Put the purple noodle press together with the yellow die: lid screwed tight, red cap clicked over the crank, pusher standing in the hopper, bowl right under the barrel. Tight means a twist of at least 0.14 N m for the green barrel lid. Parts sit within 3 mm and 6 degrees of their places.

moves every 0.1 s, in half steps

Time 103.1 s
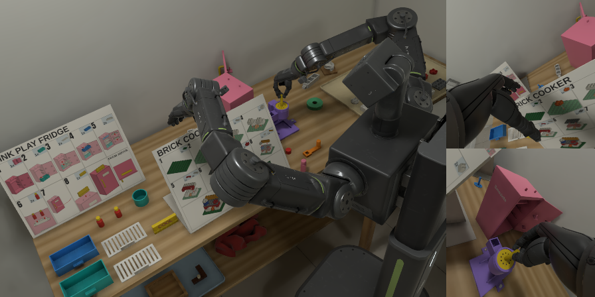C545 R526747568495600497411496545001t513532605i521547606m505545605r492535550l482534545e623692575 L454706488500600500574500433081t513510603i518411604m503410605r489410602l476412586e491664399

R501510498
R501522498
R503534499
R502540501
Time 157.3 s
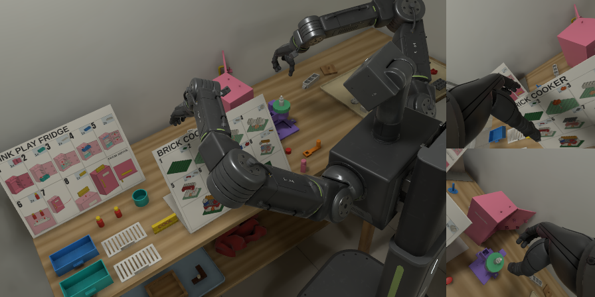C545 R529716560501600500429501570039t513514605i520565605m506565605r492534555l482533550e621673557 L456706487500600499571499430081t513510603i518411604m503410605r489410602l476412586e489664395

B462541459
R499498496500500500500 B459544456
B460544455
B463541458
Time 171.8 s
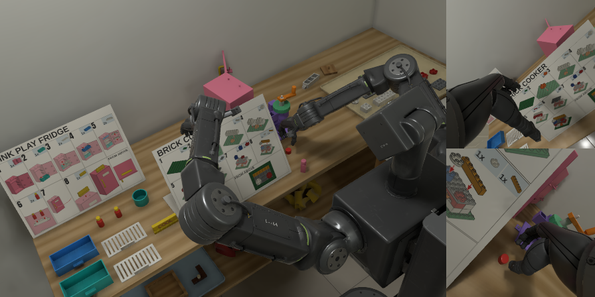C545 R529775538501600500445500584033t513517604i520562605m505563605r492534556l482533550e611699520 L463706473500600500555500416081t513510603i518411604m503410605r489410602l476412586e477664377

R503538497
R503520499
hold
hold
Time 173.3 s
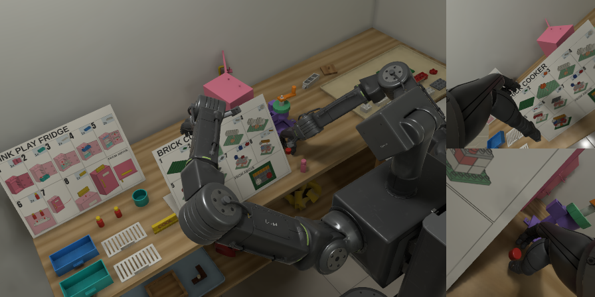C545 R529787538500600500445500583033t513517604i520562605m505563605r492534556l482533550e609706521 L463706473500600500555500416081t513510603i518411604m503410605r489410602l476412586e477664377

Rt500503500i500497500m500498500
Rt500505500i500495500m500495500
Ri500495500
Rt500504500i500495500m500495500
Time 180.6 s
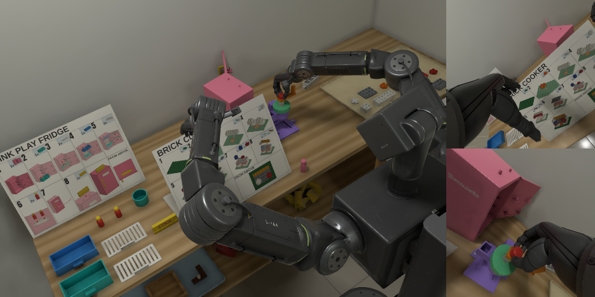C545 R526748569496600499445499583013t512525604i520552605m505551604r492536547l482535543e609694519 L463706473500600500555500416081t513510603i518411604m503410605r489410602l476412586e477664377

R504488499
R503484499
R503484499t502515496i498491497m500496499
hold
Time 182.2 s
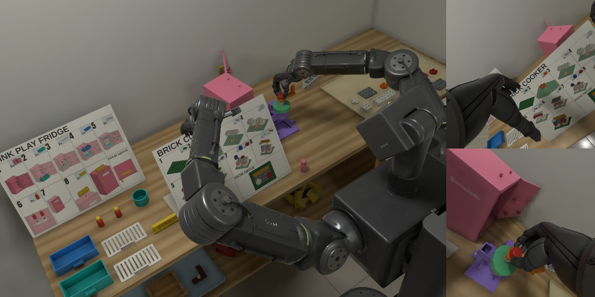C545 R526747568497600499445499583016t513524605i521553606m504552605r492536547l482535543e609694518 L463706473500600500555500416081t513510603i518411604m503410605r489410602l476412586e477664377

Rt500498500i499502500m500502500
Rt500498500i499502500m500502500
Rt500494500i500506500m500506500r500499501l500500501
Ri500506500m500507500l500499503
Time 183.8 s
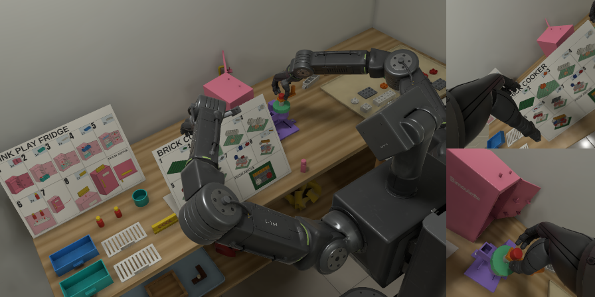C545 R526746568497600499445499583032t512517605i520561606m505561605r492534555l482532550e609694518 L463706473500600500555500416081t513510603i518411604m503410605r489410602l476412586e477664377

R510442472500480500500
R517438445500468500500e544470496
R526446414500458500500e565468495
R532468390501454498500
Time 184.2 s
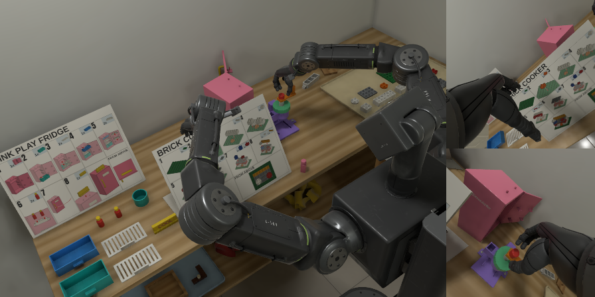C545 R528737561497600499433499575032t512517605i520561606m505561605r492534555l482532550e616689518 L463706473500600500555500416081t513510603i518411604m503410605r489410602l476412586e477664377

R535492377501452498500
R536516373501452498500
R535536375501452498500e561512500
R534552378499450497500e551518501
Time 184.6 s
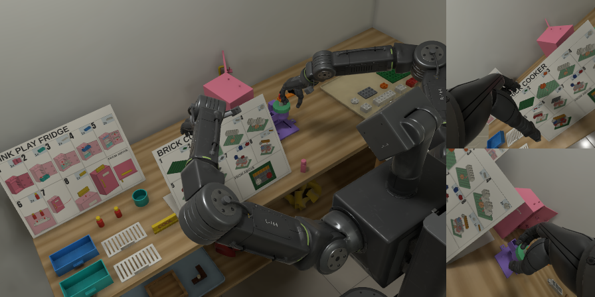C545 R533738541498600500416499554032t512517605i520561606m505561605r492534555l482532550e628688517 L463706473500600500555500416081t513510603i518411604m503410605r489410602l476412586e477664377

R530564383499450497500e541524504
R529574394499450497500e530532506
R524578407499452497500e523534508
R523580423499452497500e514538509
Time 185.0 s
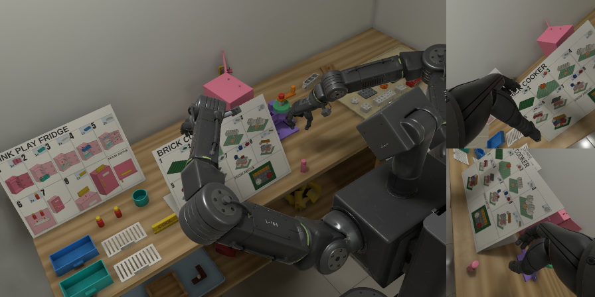C545 R538749524499600500404499529032t512517605i520561606m505561605r492534555l482532550e634692518 L463706473500600500555500416081t513510603i518411604m503410605r489410602l476412586e477664377

R517578438501452498500e505540510
R514578454500454500500e499542510
R509580467500458500500
R505574479498468499500
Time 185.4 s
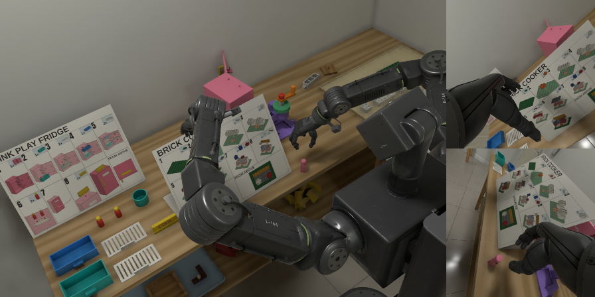C545 R540761516500600501400500505032t512517605i520561606m505561605r492534555l482532550e635699520 L463706473500600500555500416081t513510603i518411604m503410605r489410602l476412586e477664377

R505560487
R503542492500492500500
hold
hold
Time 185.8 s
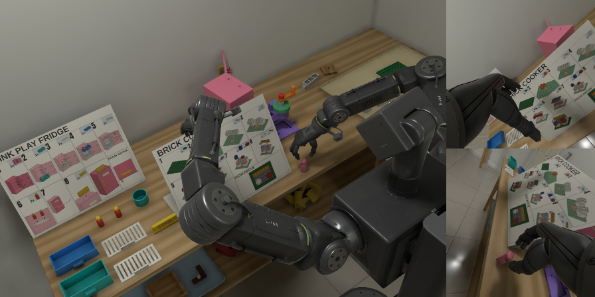C545 R540771514501600500400501494032t512517605i520561606m505561605r492534555l482532550e634703521 L463706473500600500555500416081t513510603i518411604m503410605r489410602l476412586e477664377

hold
hold
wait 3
R501512498
R498524499
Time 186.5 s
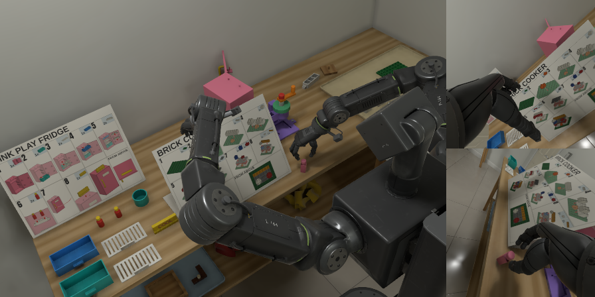C545 R540772514500600500400500494032t512517605i520561606m505561605r492534555l482532550e634704521 L463706473500600500555500416081t513510603i518411604m503410605r489410602l476412586e477664377

R498534499
R501534498
R501522498
hold
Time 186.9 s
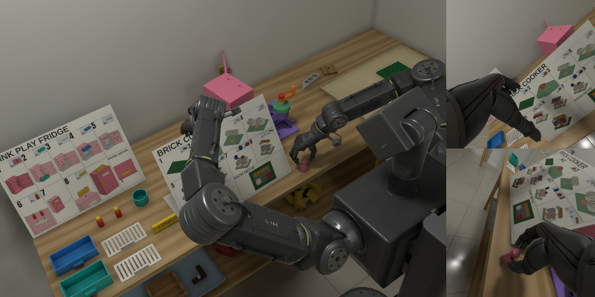C545 R540777514501600500400501494032t512517605i520561606m505561605r492534555l482532550e632706521 L463706473500600500555500416081t513510603i518411604m503410605r489410602l476412586e477664377

R501502498
Rt500504500i500496500m500498500
Rt500506500i500494500m500495500
Ri500494500
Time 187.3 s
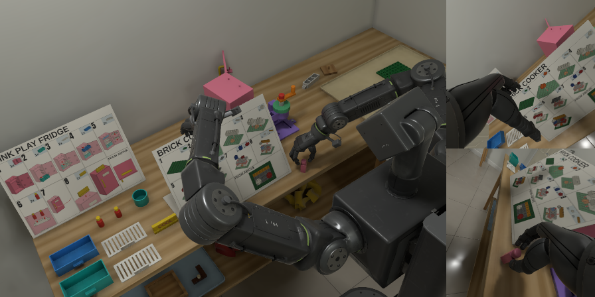C545 R540777514500600500400500494026t512520605i520558606m505559605r492534555l482532550e632707521 L463706473500600500555500416081t513510603i518411604m503410605r489410602l476412586e477664377

Rt500505500i500494500m500495500
Rt500505500i500494500m500495500
Rt500505500i500494500m500495500
Rt500505500i500494500m500495500
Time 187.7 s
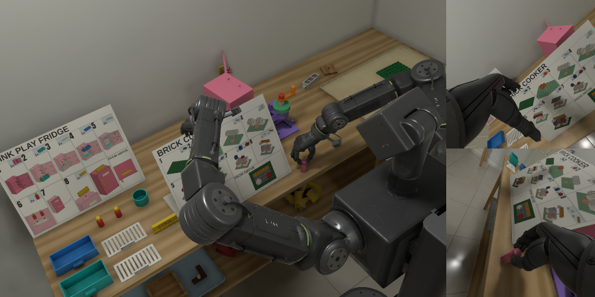C545 R540777514500600500400500494014t512525605i520552606m505553605r492534555l482532550e632707521 L463706473500600500555500416081t513510603i518411604m503410605r489410602l476412586e477664377

Rt500500499i500499499m500495500
Rm500495500
Rt501507499i499495499m500499500
Rt501512498i499493499m500499499r500500498l501501498
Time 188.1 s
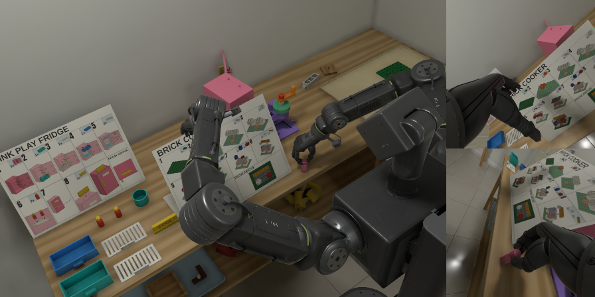C545 R540777514500600500400500494013t512524605i520550605m506549606r492534555l482532550e632707521 L463706473500600500555500416081t513510603i518411604m503410605r489410602l476412586e477664377

Rt501510498i499494499m500500499
R503498499r500500497l501500498
R503490499m500498498l500500498
R501480498r500500498l500500498
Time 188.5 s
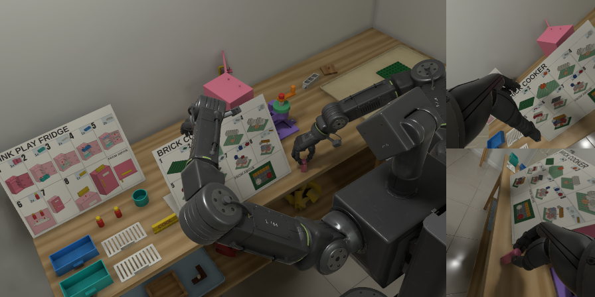C545 R540777514500600500400501494011t512527605i520550606m506551605r492534553l482533548e632707521 L463706473500600500555500416081t513510603i518411604m503410605r489410602l476412586e477664377

R501472498
R501472498i499494498r500501498l500501498
R503480499
hold
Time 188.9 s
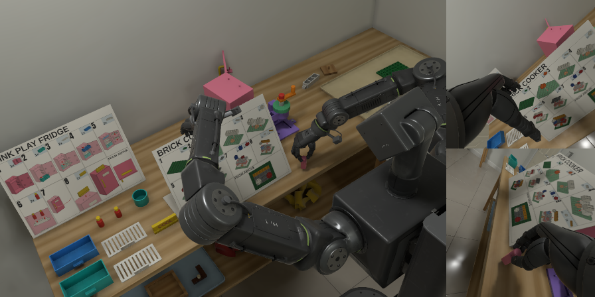C545 R540773514500600500400500494011t512526605i521550606m506551605r492535550l482534546e633705521 L463706473500600500555500416081t513510603i518411604m503410605r489410602l476412586e477664377

Ri499494498r500500499
hold
Rt502509498m499497500l500500499
Ri498493498r500501499
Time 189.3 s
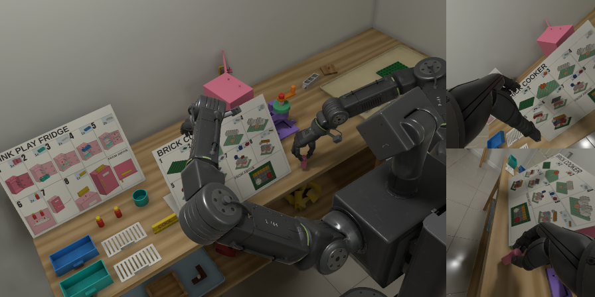C545 R540773514500600500400500494011t512526605i521549606m506551605r492535550l482534545e633705521 L463706473500600500555500416081t513510603i518411604m503410605r489410602l476412586e477664377

R499492502e498490499
R498478506
R491458520497506501500
R480436540497514501500
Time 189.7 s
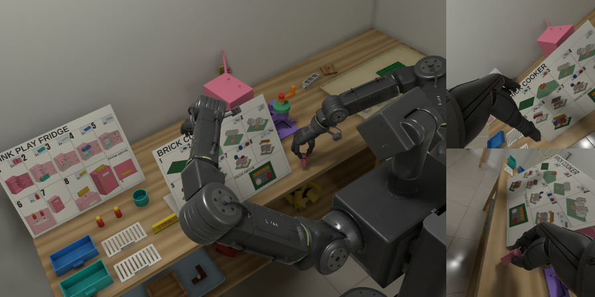C545 R539770515500600500400500495011t512526605i520549606m505550605r492536549l482534544e633703521 L463706473500600500555500416081t513510603i518411604m503410605r489410602l476412586e477664377

R470420562495524502500t502510497
R462412578495532502500
R456410589495536502500e465466496
R454412596497538503500e453464496
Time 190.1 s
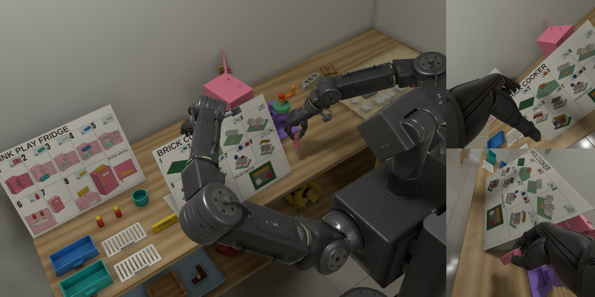C545 R533756527499600497401499511011t512527605i520549606m505550605r492536549l482534544e630699520 L463706473500600500555500416081t513510603i518411604m503410605r489410602l476412586e477664377

R450418601497538503500
R448424605497540503500
R445436608497544503500
R443446614499546502500
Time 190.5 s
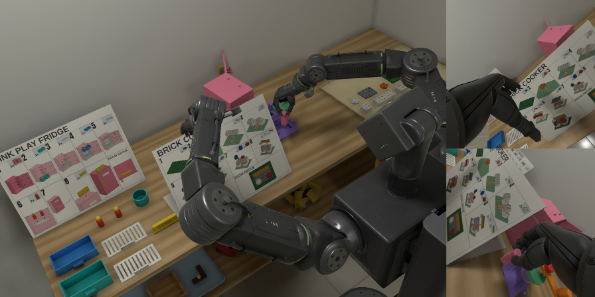C545 R525744544497600494406499533011t512527605i520549606m505550605r492536549l482534544e620695520 L463706473500600500555500416081t513510603i518411604m503410605r489410602l476412586e477664377

R447470604499542502500e406500490
R454500588501534503500e414510491
R467522563501524503500e436522495
R484534535e462524499
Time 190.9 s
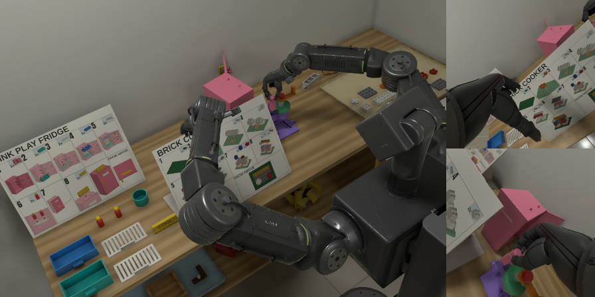C545 R516741559495600494414499551011t512527605i520550606m505550605r492536549l482534544e606696518 L463706473500600500555500416081t513510603i518411604m503410605r489410602l476412586e477664377

R495532515
hold
hold
hold
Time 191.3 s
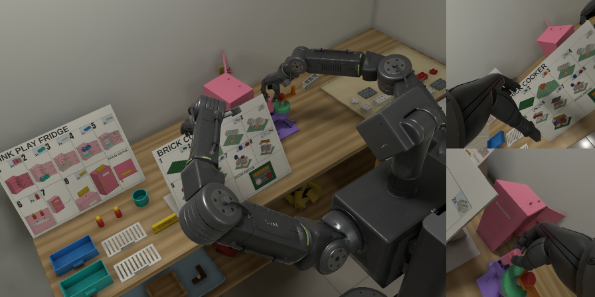C545 R515745562495600494416498554011t512527605i520550606m505550605r492536549l482534544e605698518 L463706473500600500555500416081t513510603i518411604m503410605r489410602l476412586e477664377

hold
hold
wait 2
R503500499504502499500
R503502499506504500500
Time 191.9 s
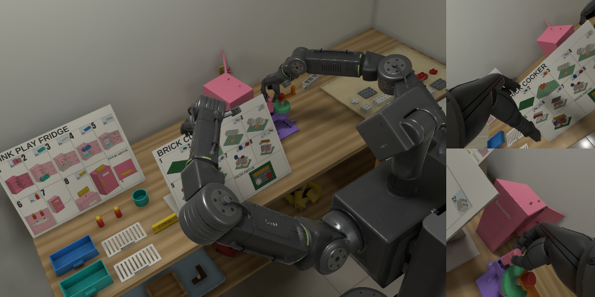C545 R515746562495600495416498554011t512527605i520550606m505550605r492536549l482534544e605698518 L463706473500600500555500416081t513510603i518411604m503410605r489410602l476412586e477664377

R503504499509508499500
R503506497509508499500
R503510499
R503514499504504499500
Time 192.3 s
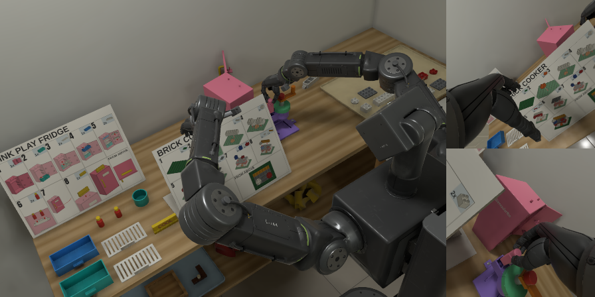C545 R515747562495600500418496557011t512527605i520550606m505550605r492536549l482534544e605696518 L463706473500600500555500416081t513510603i518411604m503410605r489410602l476412586e477664377

R503512499
hold
hold
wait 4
R503502497
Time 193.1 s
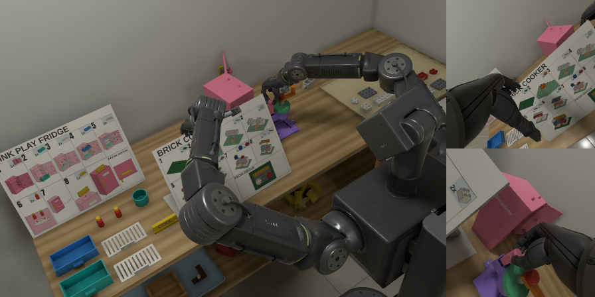C545 R515748562495600501419496558011t512527605i520550606m505550605r492536549l482534544e605696518 L463706473500600500555500416081t513510603i518411604m503410605r489410602l476412586e477664377

R503506497
R503510497
R503510497
R503510499
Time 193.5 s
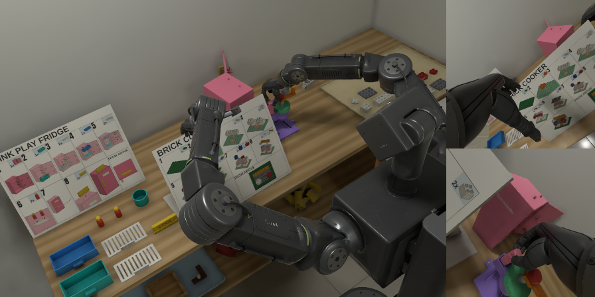C545 R515750562495600501418496558011t512527605i520550606m505550605r492536549l482534544e605697518 L463706473500600500555500416081t513510603i518411604m503410605r489410602l476412586e477664377

R503508499
R503506499
Rt502509498i498492497m501498499r500500499
hold
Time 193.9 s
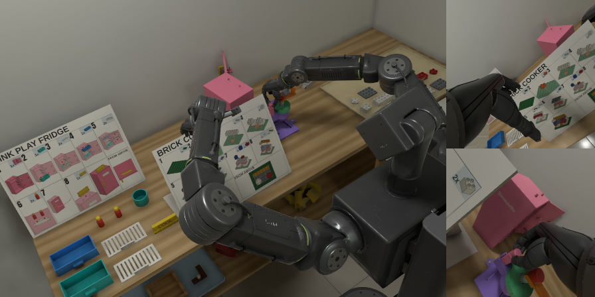C545 R516751562495600501418496558011t512527605i520549606m505550605r492536549l482534544e605698519 L463706473500600500555500416081t513510603i518411604m503410605r489410602l476412586e477664377

hold
hold
R503510499
R503520499
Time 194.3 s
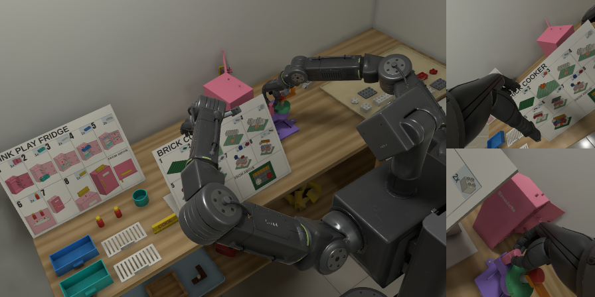C545 R516752562495600501418496558011t512526605i520549606m506550605r492535548l482534544e605698519 L463706473500600500555500416081t513510603i518411604m503410605r489410602l476412586e477664377

R503528499
R503526499t501507498i499495498m500499499
R503518499t500502500i500498500m500499500
Rt500499500i500501500m500501500
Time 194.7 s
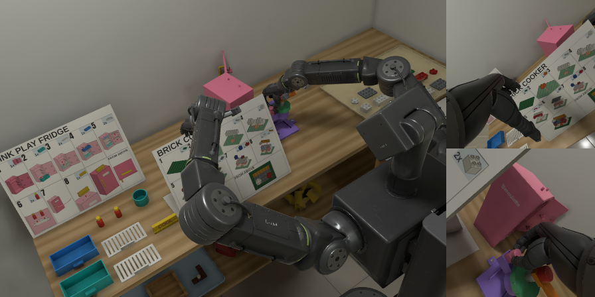C545 R516756562495600501418496558012t512526605i520550606m506550605r492535548l482534544e605700519 L463706473500600500555500416081t513510603i518411604m503410605r489410602l476412586e477664377

Rt500499500i500501500m500501500
Rt500498500i499502500m500502500
Rt500498500i500502500m500503500
Rt501495500i500507500m500506500r500500501l500500501
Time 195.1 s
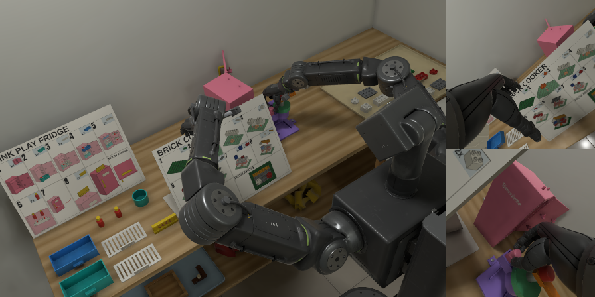C545 R516756562495600501418496558016t511523605i520552606m506553605r492535548l482534544e605700519 L463706473500600500555500416081t513510603i518411604m503410605r489410602l476412586e477664377

Rt501494499i500509499m500508500l500499503
Rt501496499r500497503
Rr500499505l500500503
Ri500501500r500499504
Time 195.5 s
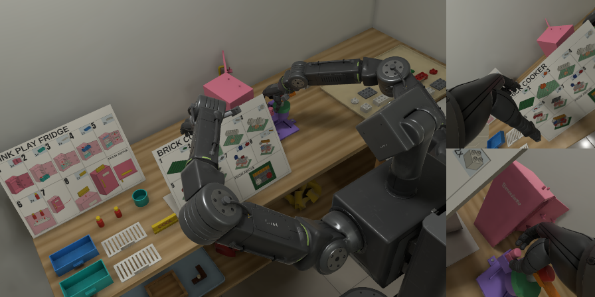C545 R516756562495600501418496558029t512518604i520560605m506560605r492533551l482533547e605700519 L463706473500600500555500416081t513510603i518411604m503410605r489410602l476412586e477664377

hold
Rr500500502l501499502
Rm499500500
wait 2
L499498497
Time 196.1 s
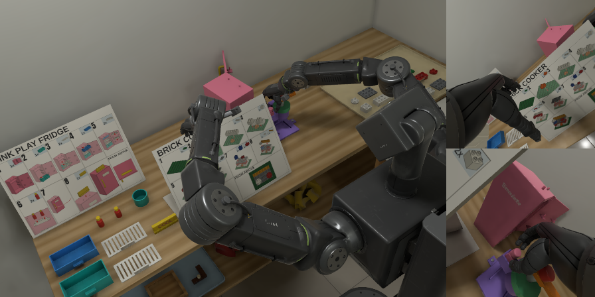C545 R516756562495600501418496558030t512518604i520560605m505561605r492534555l482533550e605700519 L463706473500600500555500416081t513510603i518411604m503410605r489410602l476412586e477664377

L489494490502496501500
L468486476506490502500e500502481
L443478457509482503500e502506463
L414470436514474503500e504512446
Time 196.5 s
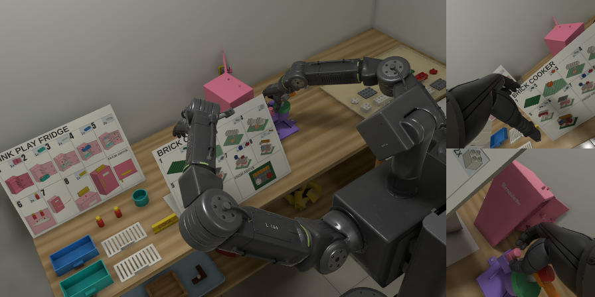C545 R516756562495600501418496558030t512518604i520560605m505561605r492534555l482533550e605700519 L457704469499600503560503420081t513510603i518411604m503410605r489410602l476412586e477665374

L391468411516466502500e503524431
L374470388519460500500e503534418
L363482370522456497500e502548410
L360500356523454495500e501564407
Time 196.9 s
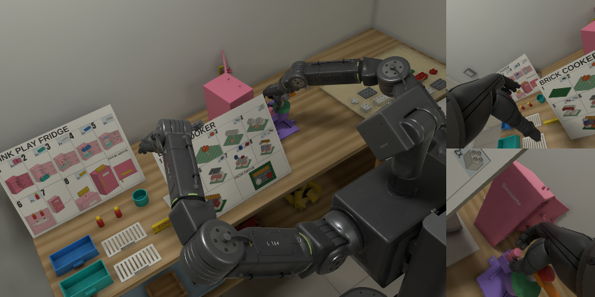C545 R516756562495600501418496558030t512518604i520560605m505561605r492534555l482533550e605700519 L436700451498599515576511436081t513510603i518411604m503410605r489410602l476412586e478670360

L364524349525454490500e498580410
L375550355524458485500
L389578374521462482500
L407602404520468479500e478610459
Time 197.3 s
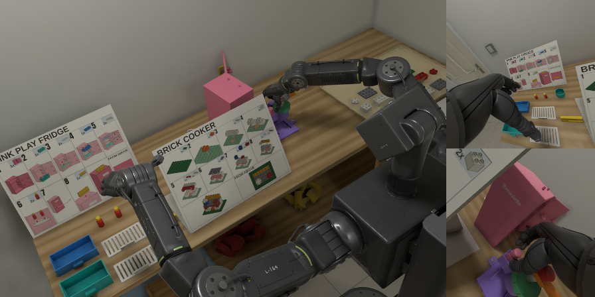C545 R515756561495600501418496558030t512518604i520560605m505561605r492534555l482533550e605700519 L415708429502596530590511457081t513510603i518411604m503410605r489410602l476412586e477686346

L424620439516476478500e471616479
L444626478512486479500e463612504
L461624516507494481500e457604525
R503500499 L477612547503500484500e454590541
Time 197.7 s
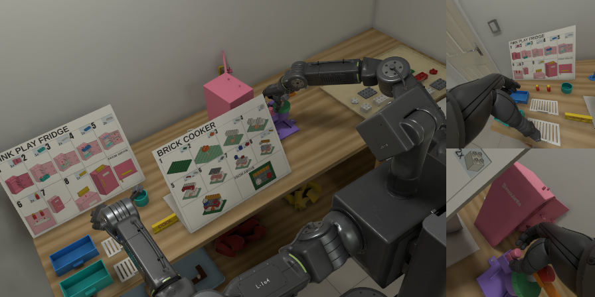C545 R515756562495600501418496558030t512518604i520560605m505561605r492534555l482533550e605700519 L405729425511592537594502465081t513510603i518411604m503410605r489410602l476412586e472704344

L488594570500506489500e457574557
L499572582498510495500e459556564
L504554584494512500500e462542567
Re496498499 L506536579495512502500e470524562
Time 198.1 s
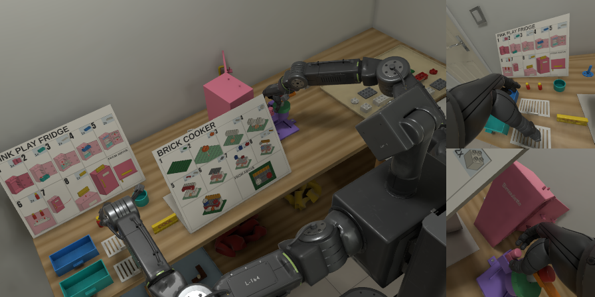C545 R515756562495600501418496558030t512518604i520560605m505561605r492534555l482533550e605700519 L404740437517592536592498461081t513510603i518411604m503410605r489410602l476412586e465714353

Re496500499 L507522570494510504500e474510557
L507510560494508506500e477504547
L506502544494506506500e483500536
L505500527496504505500e489500526
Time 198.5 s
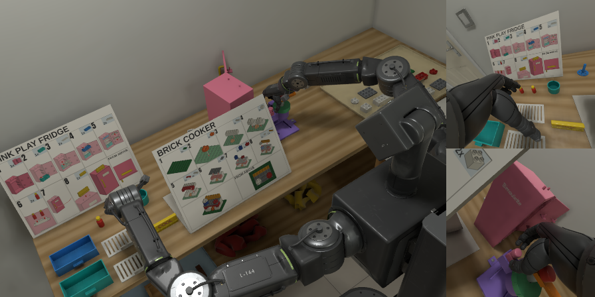C545 R515757562495600501418496558030t512518604i520560605m505561605r492534555l482533550e605700519 L405743448516594531590499456081t513510603i518411604m503410605r489410602l476412586e461715361

L504498514e493498513
hold
hold
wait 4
L505496498
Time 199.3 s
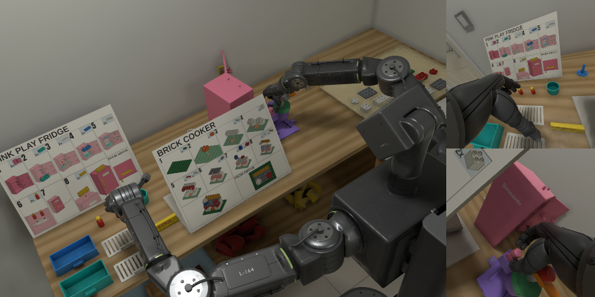C545 R515756562495600501418496558030t512518604i520560605m505561605r492534555l482533550e605699519 L405743449516594531589500455081t513510603i518411604m503410605r489410602l476412586e461715362

hold
hold
L504496499
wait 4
Li501500500r500506501l500501500
